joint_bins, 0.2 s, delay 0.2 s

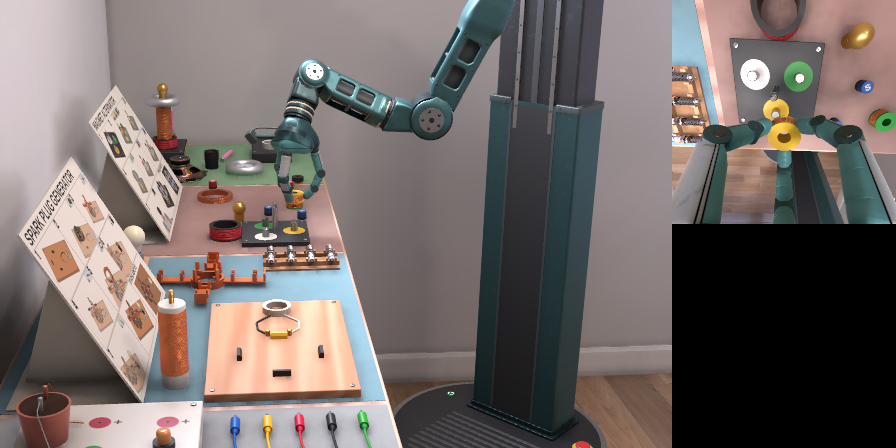R joints 46 18 97 36 -94 122, 422 -264 891, 2 -2 -100, -94 -35 -1, 33, tips 0 -24 152, 22 12 152, -21 12 152. Torso joints 720. Base. Camera 1795 1126 1470, -70 -64 -31, -68 73 1

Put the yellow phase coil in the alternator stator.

128 128 127 128 129 128 31 128 128 128 128 128 128 128 128 128 128 128 128 128
